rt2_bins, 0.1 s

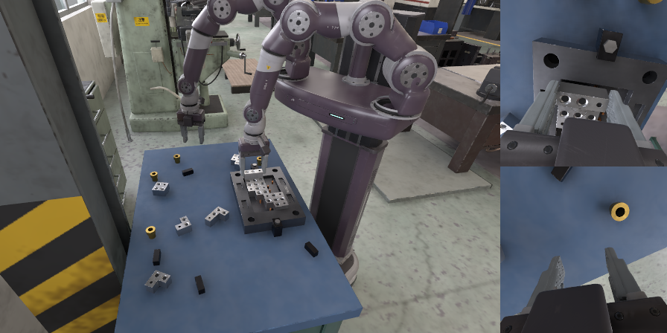R 339 -422 87, 1 0 -100, 64 -77 0, 56. L 290 -129 71, 0 0 -100, -85 52 0, 65. Base. Camera 849 441 649, -56 -59 -58, -73 68 2

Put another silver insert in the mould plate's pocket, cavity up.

0 128 128 128 128 128 128 103 128 129 126 128 128 128 106 128 128 128
